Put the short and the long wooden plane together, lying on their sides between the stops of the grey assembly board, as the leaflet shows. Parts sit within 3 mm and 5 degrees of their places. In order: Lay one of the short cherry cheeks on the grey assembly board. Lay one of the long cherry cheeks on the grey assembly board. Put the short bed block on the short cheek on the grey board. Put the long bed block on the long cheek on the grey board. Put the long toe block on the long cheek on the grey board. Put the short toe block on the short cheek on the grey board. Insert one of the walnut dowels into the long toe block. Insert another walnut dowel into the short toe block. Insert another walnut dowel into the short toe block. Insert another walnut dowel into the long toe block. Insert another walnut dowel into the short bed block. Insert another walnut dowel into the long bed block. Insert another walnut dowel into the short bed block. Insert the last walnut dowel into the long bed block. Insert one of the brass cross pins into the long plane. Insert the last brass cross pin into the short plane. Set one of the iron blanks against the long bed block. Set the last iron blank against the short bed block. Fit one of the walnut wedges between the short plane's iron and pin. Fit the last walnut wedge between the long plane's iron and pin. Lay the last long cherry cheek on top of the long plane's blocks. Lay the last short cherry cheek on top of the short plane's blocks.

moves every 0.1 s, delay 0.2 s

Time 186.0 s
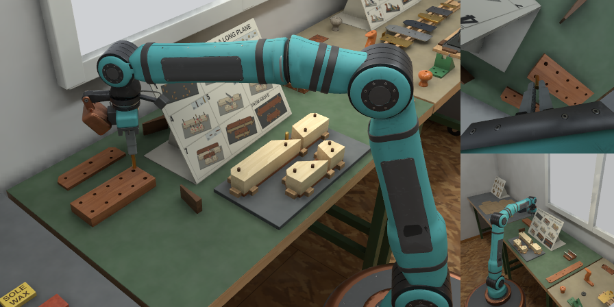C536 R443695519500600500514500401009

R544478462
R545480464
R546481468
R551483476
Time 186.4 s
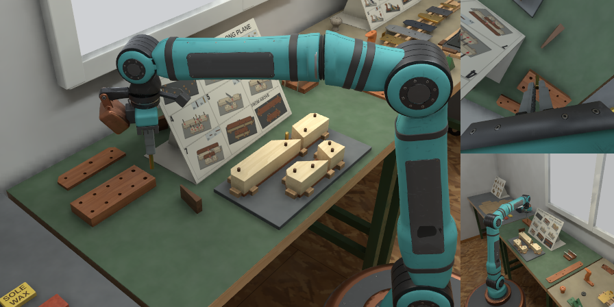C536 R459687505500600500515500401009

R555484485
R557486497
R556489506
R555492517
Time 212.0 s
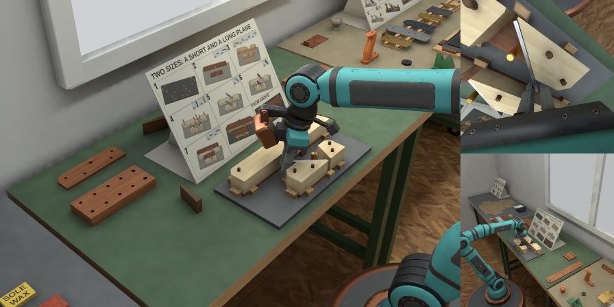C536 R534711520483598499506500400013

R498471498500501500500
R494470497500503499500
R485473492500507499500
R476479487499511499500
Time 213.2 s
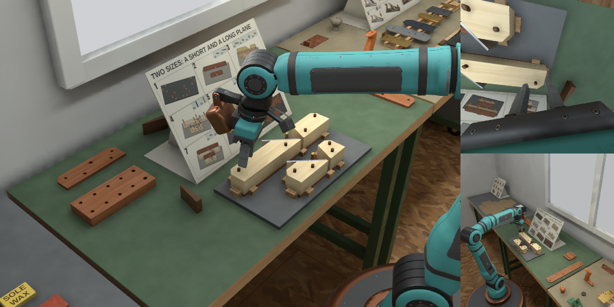C536 R505695505489599505460500408033

R458499477499521499500
R460502478499520499500
R465507481499516499500
R472513485499511500500
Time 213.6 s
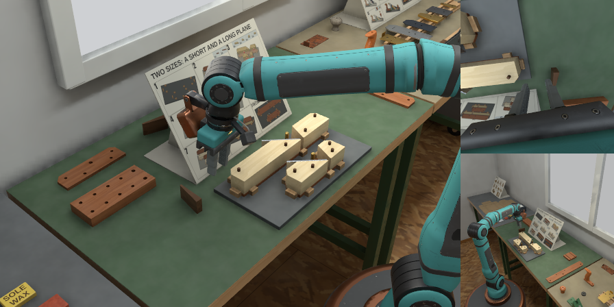C536 R489695496492599507437501422033

R483516490499506500500
R492517495
R499511498
hold
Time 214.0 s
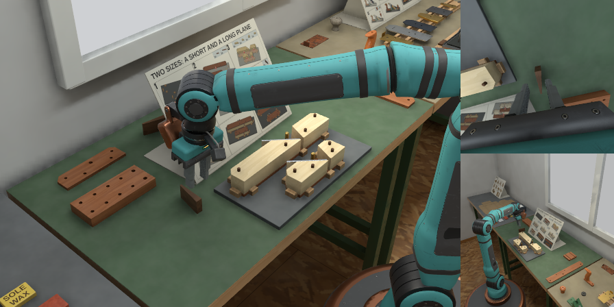C536 R481701492494600507429501430033

hold
hold
R500504500
R500510500
R500517500
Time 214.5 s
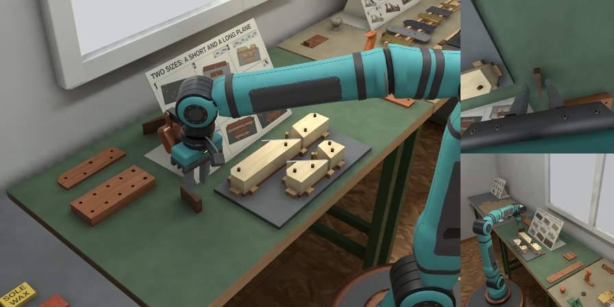C536 R481702492494600507429500429033

R501519500
R501517500
R501513500
R501508500
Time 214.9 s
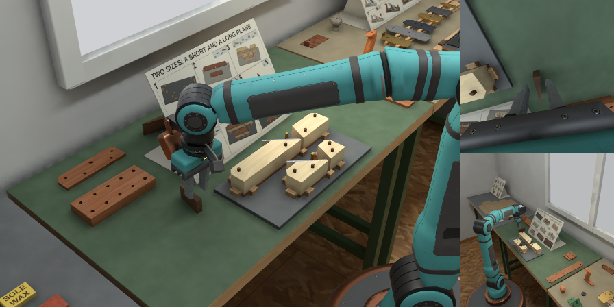C536 R481708492494600507429500429033

R501505500
hold
hold
R501499500
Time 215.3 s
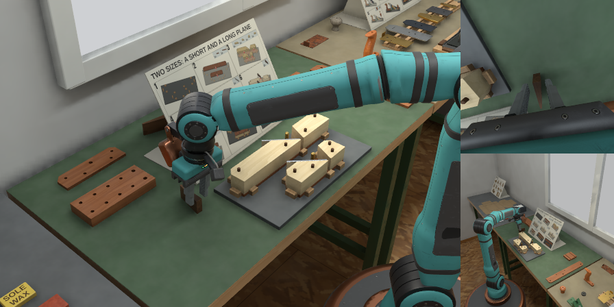C536 R481712492494600507429500429033

R501499500500500501467
hold
hold
hold
hold
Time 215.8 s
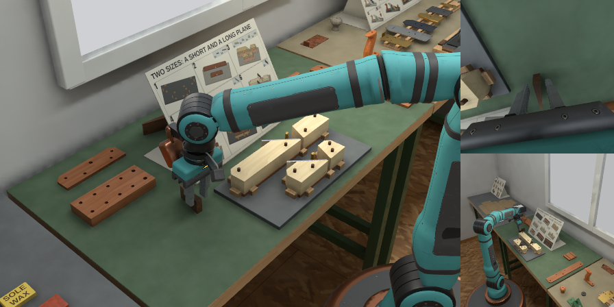C536 R481712492493600507429500429033

hold
hold
hold
hold
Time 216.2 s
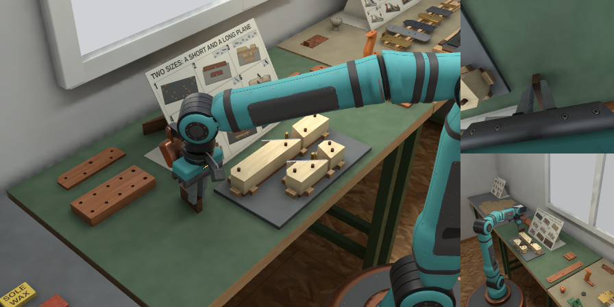C536 R481712492493600507429500429016

hold
R502489500500501500500
R503478501500503500500
R506468503499509500500
R511465505499517499500
R517465508499526499500
R523467511499532499500
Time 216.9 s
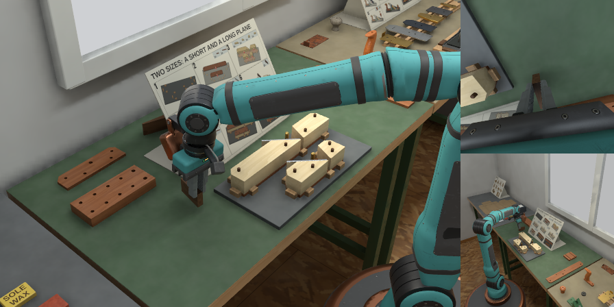C536 R482704493494600506424499435016

R529470514499537499500
R533474516499539499500
R535478517499540499500
R537481518499540499500
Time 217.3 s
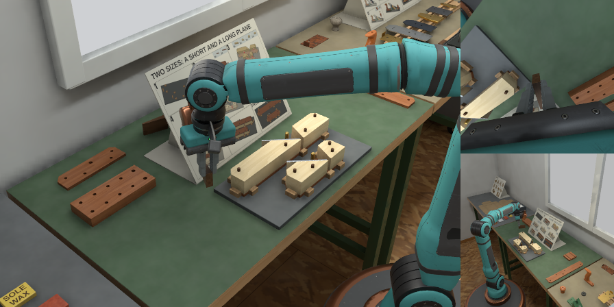C536 R491692497497600507404499472016

R538484519499540499500
R539487519499540500500
R540489519499540500500
R540490519499539500500
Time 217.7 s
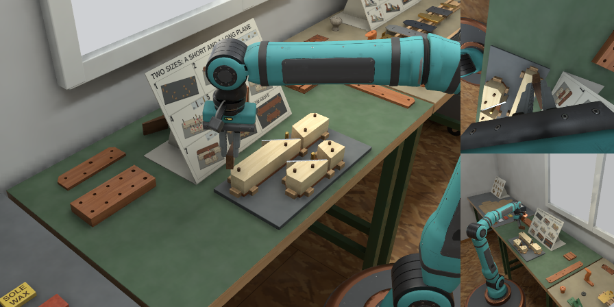C536 R504686504501600505403500523016

R540491520499539500500
R539492520499540501500
R539494520499540501500
R540495519499540501500
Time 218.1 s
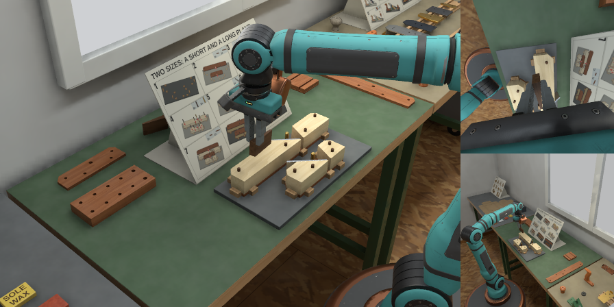C536 R519682511502600502427500568016

R539500519499538500500
R537504518500536500500
R531512516500528500500
R525518512501520500500
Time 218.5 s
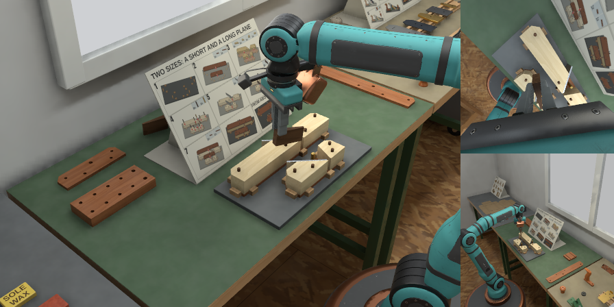C536 R533681518501600500469501595016

R516521508501511500500
R509519504501505500500
R503513501500502500500
R501505500
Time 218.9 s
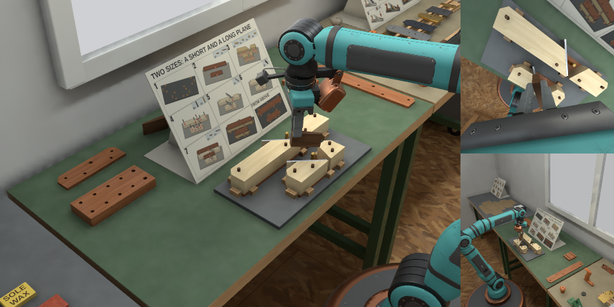C536 R541688522501600500493500600016

hold
hold
R501502500
R500506500500501501500
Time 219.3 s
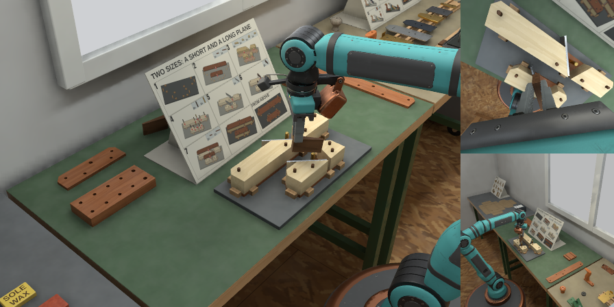C536 R541691523501600500494500600016

R500508500
R501507500
R501506500
R501507500
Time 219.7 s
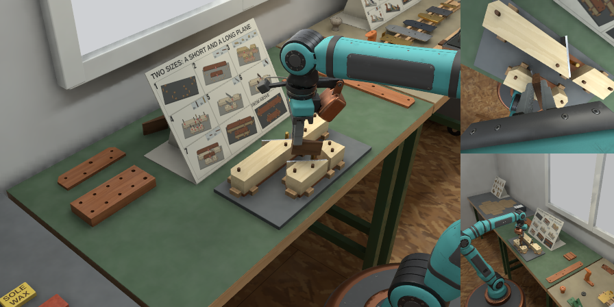C536 R541693523500600500495500600016

R501509500
R502510500
R503513500
R505514499
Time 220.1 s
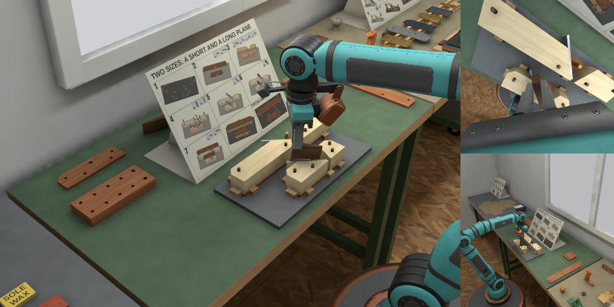C536 R541697523500600500495500600016

R506515499
R506514499
R504511500
R503507500
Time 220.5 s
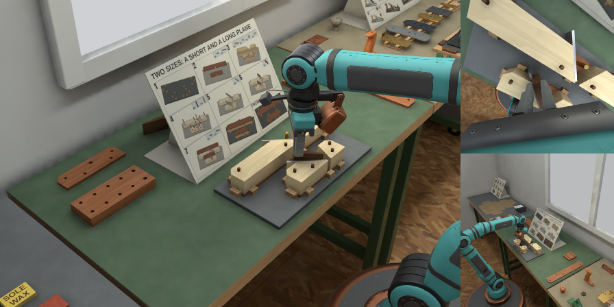C536 R543703523500600500495500600016

R501504500
hold
hold
hold
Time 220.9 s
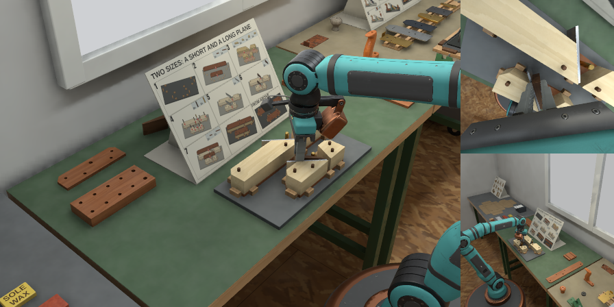C536 R543705523500600500495500600016

R501499500500500500510
R501499500500500500507
hold
hold
hold
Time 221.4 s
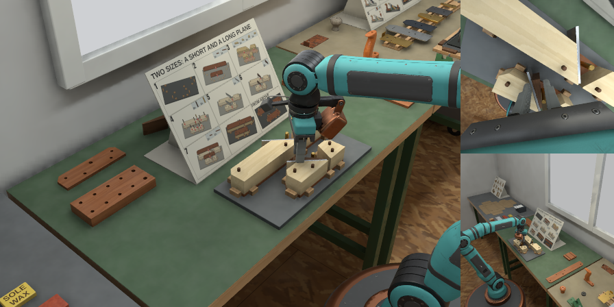C536 R543705523500600500495500600023

hold
R502492500
R502485501
R504479502
R505479504
R508480507
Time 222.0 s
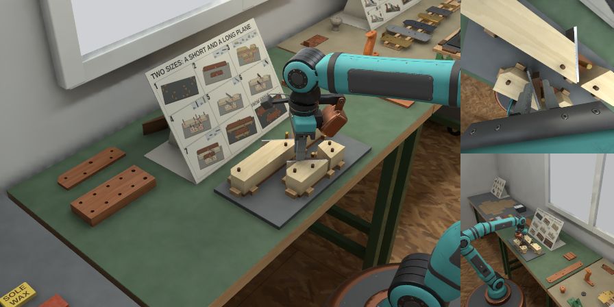C536 R543702523500600500495500600023

R509482510
R513484514
R515485516
R515487516
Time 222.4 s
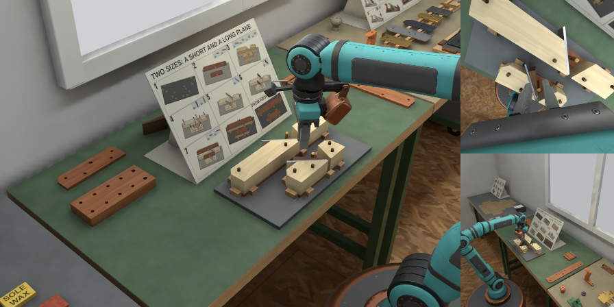C536 R546695526500600500495500600023

R512489513
R508493508
R504496504
hold
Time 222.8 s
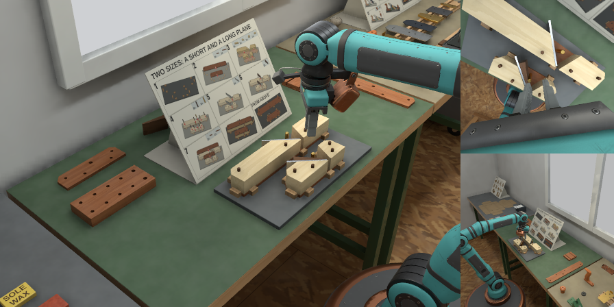C536 R550690532500600500495500600023

hold
hold
hold
B503505500
B508514500
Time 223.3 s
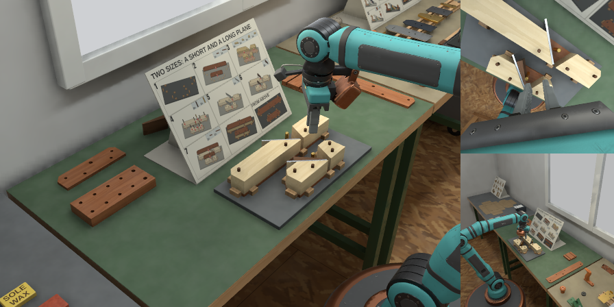C536 R551690532500600500495500600023

B514525500
B519535500
B524543500
B528549499
